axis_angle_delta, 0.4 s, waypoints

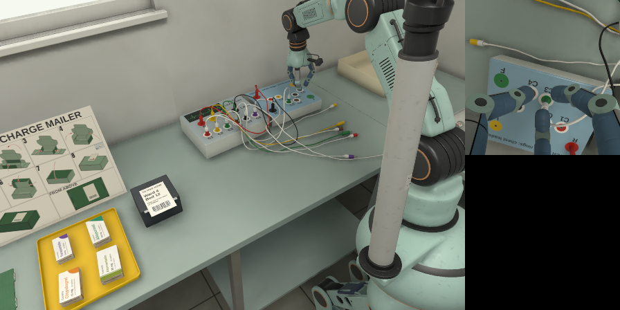R 556 -98 157, -5 -13 -99, 32 94 -14, 23, tips 0 -19 146, 17 9 146, -17 10 146. Base. Camera -297 667 785, 67 -35 -65, -51 -86 -6

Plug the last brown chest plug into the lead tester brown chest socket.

position: -10.2 -0.8 -2.1; rotation: -0.94 0.34 -0.09 29.3; gripper: 2.4; thumb: 0.0 0.0 0.0; index: 0.0 0.0 0.0; middle: 0.0 0.0 0.0
base: 0.0 0.0 0.0
